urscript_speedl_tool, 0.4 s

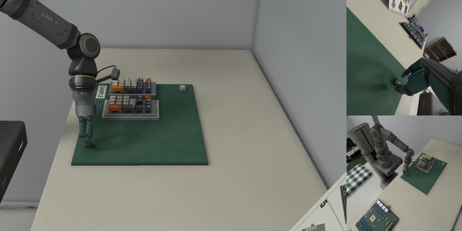R -187 573 922, 0 100 0, 6 0 -100, 13, tips 13 22 104, 12 58 106, 5 37 62. Base. Camera 607, 1 48 88, 100 -3 0

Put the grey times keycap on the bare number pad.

speedl(in_tool([-0.001, -0.001, 0.018, 0.00, 0.00, 0.00]), a=5)
rq_move(214)
set_thumb([0.000, 0.000, 0.000])
set_index([0.000, 0.000, 0.000])
set_middle([0.000, 0.000, 0.000])
set_base([0.000, 0.000, 0.000])
